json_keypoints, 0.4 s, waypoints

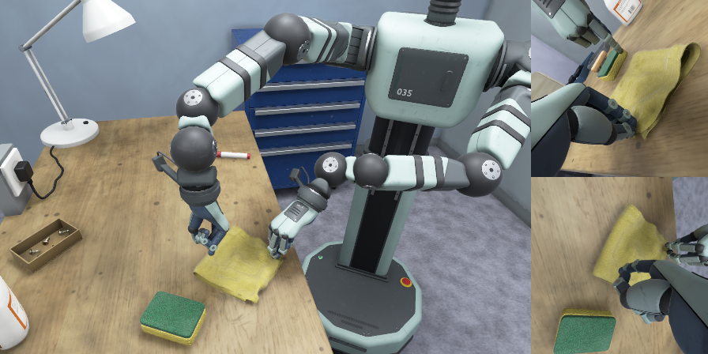R 645 -344 991, 59 -23 -77, -62 48 -62, 0, tips 27 66 80, 24 93 102, 5 34 54, -8 32 49. L 530 -219 926, 20 -10 -97, -87 43 -22, 0, tips 13 -34 105, 21 -39 104, 6 -44 106, -9 -34 52. Camera 990 -86 1472, -76 -27 -60, -35 94 2
{"right": {"points": [574.1, -316.2, 1084.0, 651.2, -349.1, 997.6, 638.8, -339.5, 985.2], "thumb": [27.2, 65.8, 79.6], "index": [24.2, 92.8, 101.6], "middle": [4.5, 33.6, 53.7], "ring": [-8.2, 31.6, 49.5]}, "left": {"points": [505.7, -206.9, 1042.6, 521.0, -214.2, 923.4, 538.5, -222.9, 927.8], "thumb": [12.9, -33.8, 105.4], "index": [20.9, -39.2, 104.4], "middle": [5.6, -44.4, 106.1], "ring": [-8.7, -34.1, 52.1]}}

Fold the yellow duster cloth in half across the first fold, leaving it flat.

{"right": {"points": [574.0, -315.8, 1084.1, 651.2, -348.7, 997.8, 638.8, -339.1, 985.4], "thumb": [27.1, 65.9, 79.6], "index": [24.1, 92.1, 101.2], "middle": [4.7, 33.7, 54.2], "ring": [-8.2, 31.5, 49.6]}, "left": {"points": [497.6, -184.2, 1051.9, 519.2, -194.4, 932.3, 552.1, -218.5, 948.3], "thumb": [12.9, -20.8, 104.4], "index": [19.9, -57.6, 105.5], "middle": [5.6, -57.4, 105.1], "ring": [-8.7, -34.2, 54.9]}}
